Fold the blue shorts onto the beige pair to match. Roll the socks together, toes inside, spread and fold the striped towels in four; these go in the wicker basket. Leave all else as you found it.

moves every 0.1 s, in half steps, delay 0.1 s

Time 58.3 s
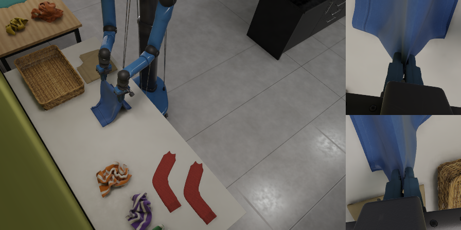C556 R397896585485598488422481440008e402858670 L432896540484598488577520560008e482851615

R487428507489500516500 L485428507489500514500
R483430509487500517500 L482430510487502517500
R480430512487500517500 L480428512487502517500
R476430513487500517500 L478428512487500517500
R478432512487500517500 L480432512487500517500
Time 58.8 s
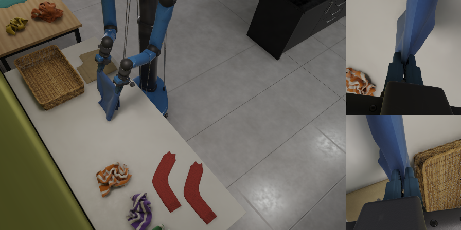C556 R393877587471593477427462443008e403858672 L428876543470593477573538556008e484853619

R483444509491500514500 L483446509491500514500
R487460507494500511500 L487460507494500509500
R493478503 L493478503495500505500
L498492500
hold
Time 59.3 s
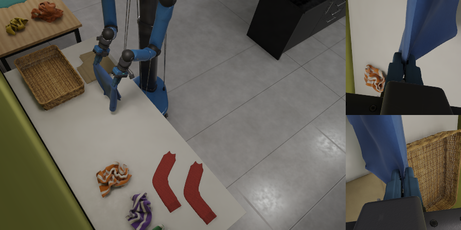C556 R389864590461587469432450446008e404858673 L424864545461587469569550553008e484854621

L500498500500500502500
hold
hold
hold
hold
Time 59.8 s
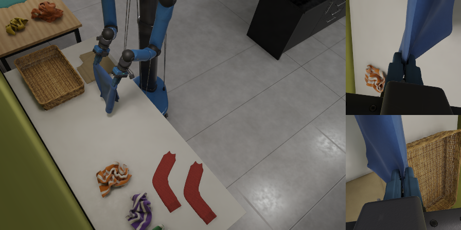C556 R389864590461587470432450446008e404858672 L424864545460586470568550553008e484854621

hold
R500498502498500500500
hold
hold
hold
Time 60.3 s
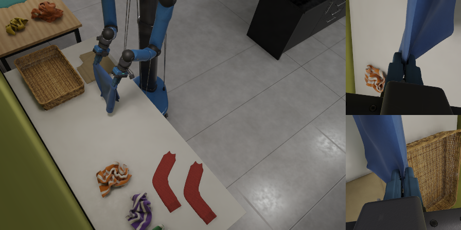C556 R389864590461587469432450447008e404858673 L424864545460586470568550553008e484854621

hold
hold
hold
hold
hold
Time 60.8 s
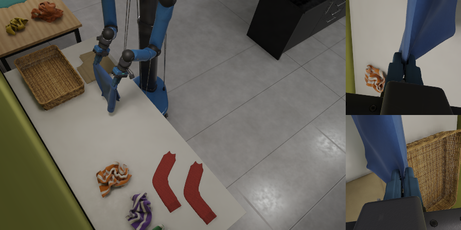C556 R389864590461587469432450447008e404858673 L424864545460586470568550553008e484854621

hold
hold
hold
hold
hold
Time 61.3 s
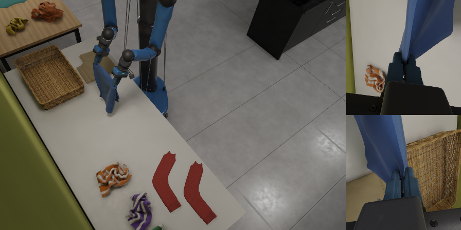C556 R389864590461587469432450447008e404858673 L424864545460586470568550553008e484854621

hold
hold
hold
hold
hold
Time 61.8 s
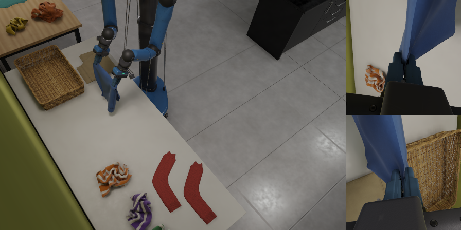C556 R389864590461587469432450447008e404858673 L424864545460586470568550553008e484854621

hold
hold
hold
hold
hold
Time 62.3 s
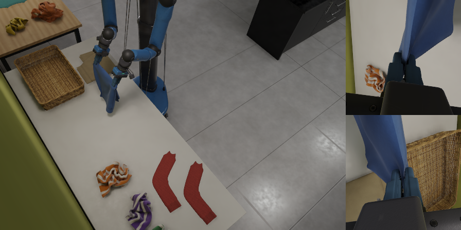C556 R389864590461587469432450447008e404858673 L424864545460586470568550553008e484854621

hold
hold
hold
hold
hold
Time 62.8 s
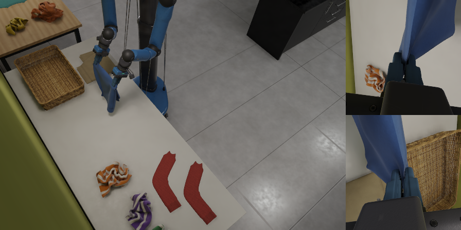C556 R389864590461587469432450447008e404858673 L424864545460586470568550553008e484854621

B499499500
B495496500
B489491500
B482486500
B476481500
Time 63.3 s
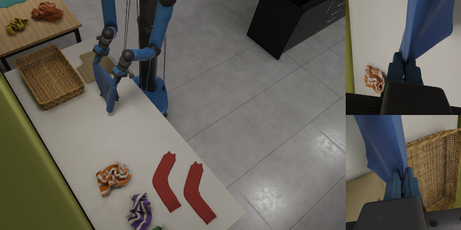C556 R388864592461587469432450446008e403858676 L423864547460587470568550553008e483854624

B471476500
B467472500
L499496504 B463469499
B460468499
B460467500
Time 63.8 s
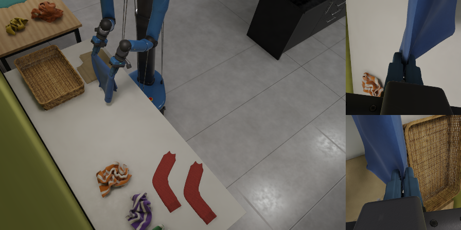C556 R381864613461587469432450447008e396858697 L416864569460586470568550553008e476854645

B460467500
B461468500
B463470500
B467473500
B472477500
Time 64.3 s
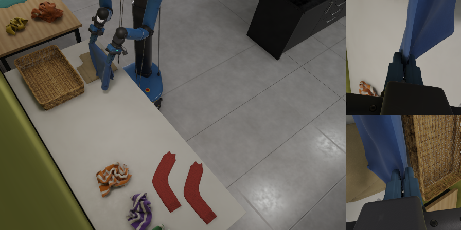C556 R373863641461587469432450447008e388858724 L408863596460586470568550553008e468854672

B477481500
B483486500
B490492500
hold
hold
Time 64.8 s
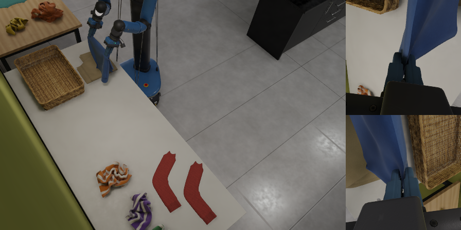C556 R368863655461587469432450447008e383858738 L403863611460586469568550553008e464854686

hold
hold
hold
hold
hold
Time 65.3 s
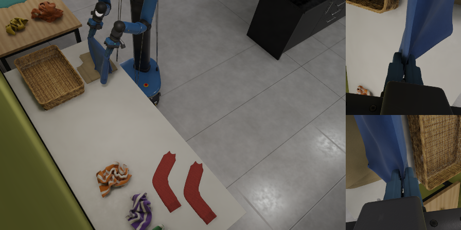C556 R369864654461587469432450447008e384858737 L404864609460586470568550553008e464854685

hold
hold
hold
hold
R489498506 L489498506
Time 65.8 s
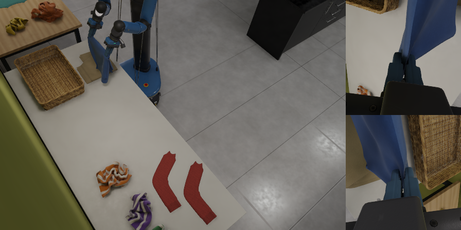C556 R369864654461587469432450447008e384858738 L404864610460586470568550553008e464854686

R476498513500500500500 L474498513500500500500
R461498518 L461498518500500498500
R451498522502500498500 L451496520502500498500
R447498523 L445498521
R447498521 L445498521
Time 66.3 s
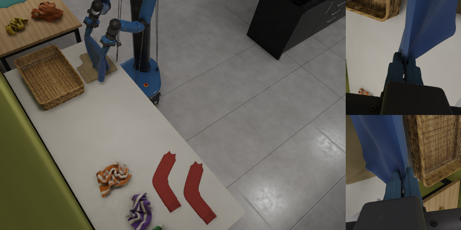C556 R361863658462587470431451446008e382859740 L396863613461587470569549553008e460853685

R447498523502500500500 L447498521502498498500
R449496522 L449498520
R449498518 L448498516
R448500514502500500500 L447498512502500498500
R447502502504500497500 L445500501
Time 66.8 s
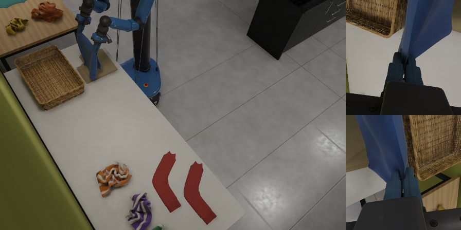C556 R346863663463588471431452446008e380859744 L380863618463588471569547554008e452850685

R449504492504502497500 L447504492502500498500
R459504490502502498500 L459506490504500497500
R472502491 L472502491
R485500497500500500500 L485498497
L498498500
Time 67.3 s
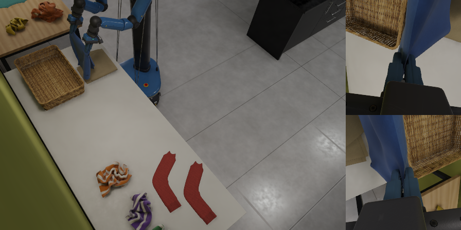C556 R334865662465590473429456445008e376859739 L368865617466590473571544556008e443845680

hold
hold
hold
hold
L500498500
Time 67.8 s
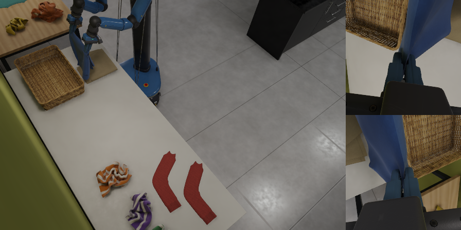C556 R333864662465590473429456445008e376858739 L367865617465590473571544555008e443845680

hold
hold
hold
hold
hold
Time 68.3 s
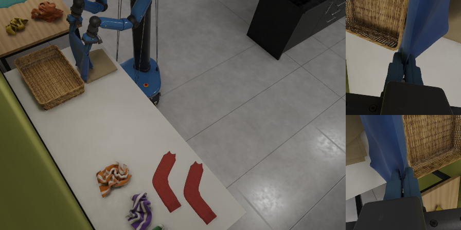C556 R333864662465590473429456445008e376858739 L367865617465590473571544556008e443845680

hold
hold
hold
hold
hold
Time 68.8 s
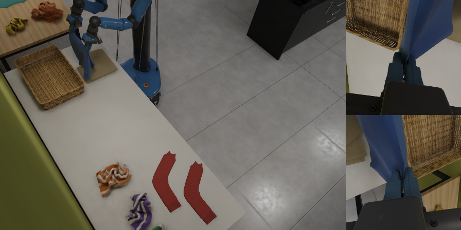C556 R333865662465590473429456445008e376858739 L367865617465590473571544556008e443845680

hold
hold
hold
hold
hold
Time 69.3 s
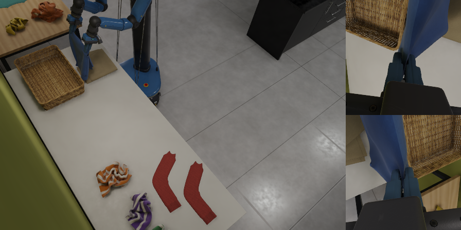C556 R333865662465590473429456445008e376858739 L367865617465590473571544556008e443845680

hold
hold
hold
hold
hold
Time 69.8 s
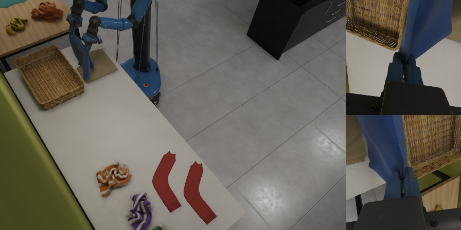C556 R333865662465590473429456445008e376858739 L367865617465590473571544556008e443845680

hold
hold
hold
hold
hold
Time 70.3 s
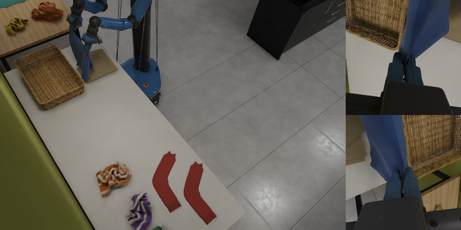C556 R333865662465590473429456445008e376858739 L367865617465590473571544556008e443845680

R498508500 L498508498
R498520498 L495520497
R498530498498500502500 L495530497498500502500
R498538498 L498538498496500503500
R505540505499500504500 L507540505496500503500
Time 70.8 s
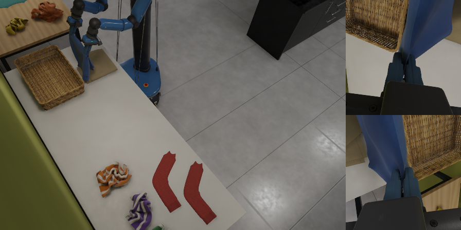C556 R333869662465589473429455445008e377859741 L366869616465590473570544555008e444845681

R513540512497500505500 L514540511496500503500
R517540515 L517538513497500505500
R517538515498500502500 L517538515
R517538515496500503500 L519538515498500502500
R517540515496500503500 L519540515496500503500
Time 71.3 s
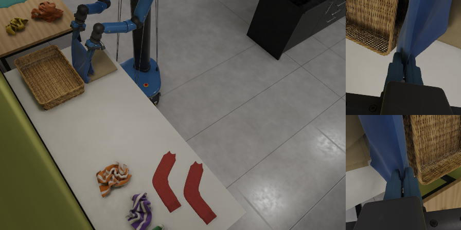C556 R336880664462588471430452446008e381860751 L370880619462588471569548554008e450850686

R519538515498500502500 L519538515
R522536516498498502500 L520536517498500502500
R522534518499498504500 L522534516499500504500
R524534520499500504500 L524534520497500505500
R524532520496500503500 L524532520
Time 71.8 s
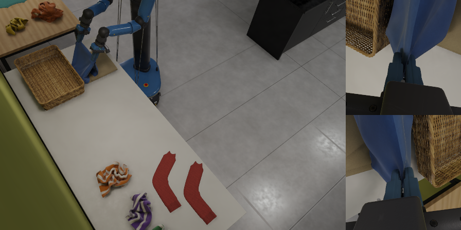C556 R341891668460586469432450447008e383859762 L375891623460587469568550553008e458854693

R526530519 L527530521498500502500
R527530521498500502500 L527530521498500502500
R527532521498500502500 L527532521496500503500
R527532521496500503500 L527530521
R527530521 L527530521498500502500
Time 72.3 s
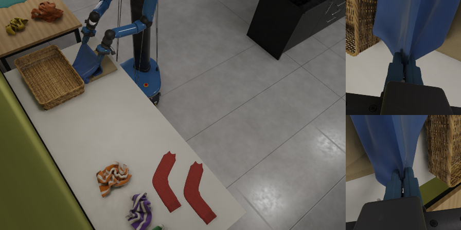C556 R348900674458585468433447448008e384858772 L382900628458585467567553552008e467858700

R527530521498500502500 L527530521499500504500
R525530522498500502500 L526530519
R522524518498500502500 L522524516498500502500
R514516511 L514516511
L507508507498500500500
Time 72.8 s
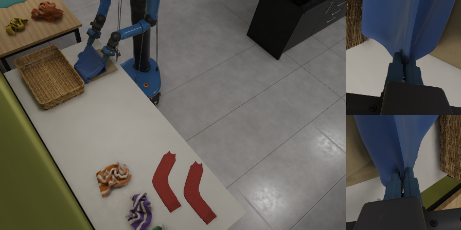C556 R355908679456583466435444449008e382856779 L389908634456583466566555551008e474859707

R502502502
hold
hold
hold
R505504503498500500500 L505506503498500502500
R510512508498500502500 L512514508
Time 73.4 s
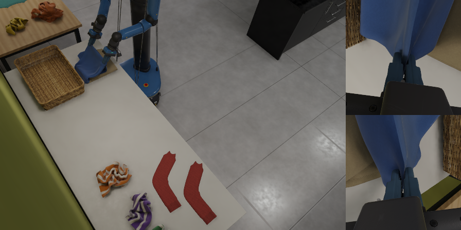C556 R356910680456583466435444449008e381856780 L390910635456583466566556551008e476860708

R517520513497500505500 L519520513498500502500
R522526516 L522526516497500505500
R522530518496500503500 L524528518495500505500
R522528518497500505500 L524528518497500505500
R524528518497500505500 L524528518497500505500
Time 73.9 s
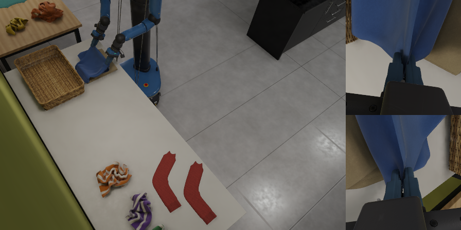C556 R361916684453581464436441450008e377855783 L395916638453581464564559550008e481860713

R524528518497500505500 L524528518497500505500
R524526518497500505500 L524526518495500505500
R524526520495500505500 L524526518495500505500
R524526520495498505500 L524526520495500505500
R524524520497498505500 L524524520495500505500
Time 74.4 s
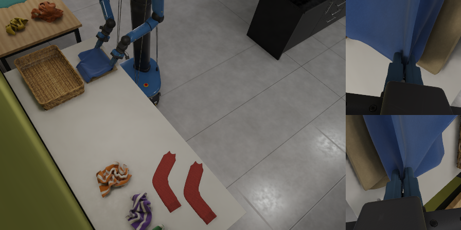C556 R367923689449577461439436453007e371854783 L401923643450577461561563547008e488859719

R520520517496500503500 L519518515497500505500
R514514509 L512512510499500504500
R507508505500500502500 L507508505
hold
R500500500500500500500
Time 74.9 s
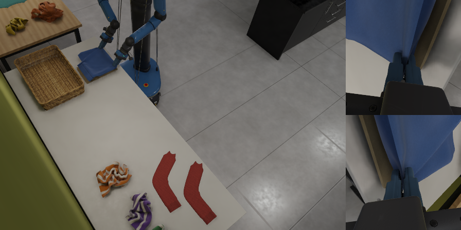C556 R372928692447574459442433454007e366854781 L406928647447574459559567546008e491859723

L500498500
hold
R500498500500500500523 L500500500500500500523
L500500500
hold
hold
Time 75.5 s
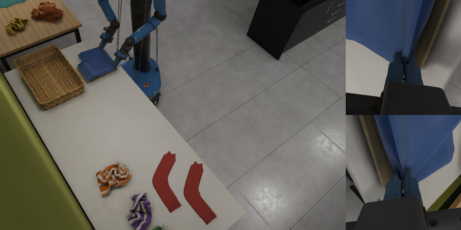C556 R372928692447574459442433454007e366854781 L406928646447574459559567546007e491859723

hold
hold
R502498502 L502496502500500498500
R510488508503500495500 L509486506503500495500
R517474513506502491508 L516476511507498493508
